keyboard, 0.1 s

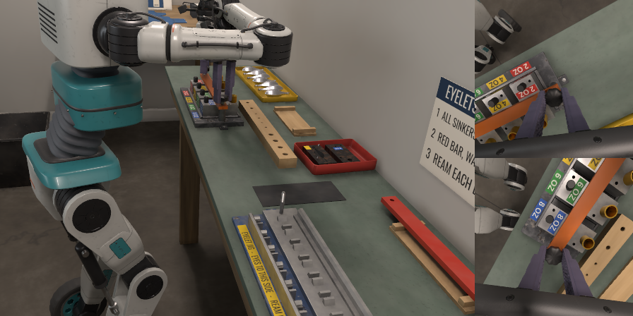R -16 478 1364, -1 100 0, 80 0 60, 29. L -87 478 1658, 0 100 0, 10 0 100, 29. Base. Camera 566, 3 44 90, 100 -6 0

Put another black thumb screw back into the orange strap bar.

R> d1 f1 z15 L> a1 z10
